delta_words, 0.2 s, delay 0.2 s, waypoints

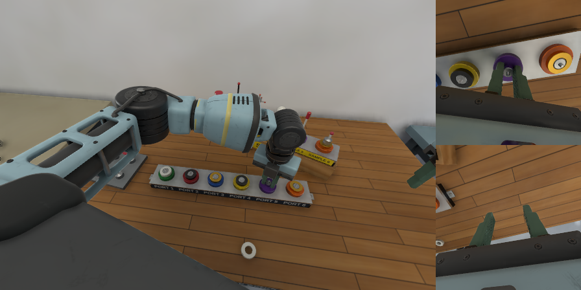R 474 341 217, 1 100 -1, 98 -1 -20, 51. L 157 465 304, 1 100 -1, 85 -1 -52, 17. Base. Head 24 45. Camera 519, 0 71 71, 100 0 0

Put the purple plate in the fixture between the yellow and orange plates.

R right 0 tipaway 0 L left 1 down 2 near 1 tipaway 0 open 17 B500500500
